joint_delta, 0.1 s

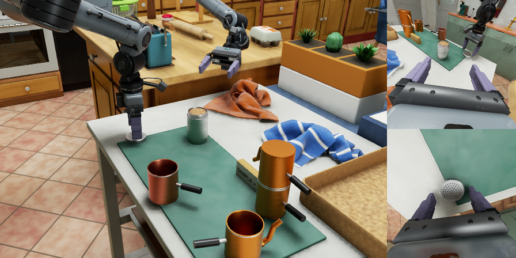R joints 87 9 -116 113 -67 -14 -40, 309 -21 845, 1 0 -100, 80 -60 1, 80. L joints -11 74 -13 102 -39 51 -151, 382 296 955, 18 -95 -24, -98 -18 1, 94. Torso joints 439. Base. Camera 1038 -688 1368, -53 70 -47, 79 61 0

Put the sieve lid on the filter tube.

R482502488482517488478497 B500500500
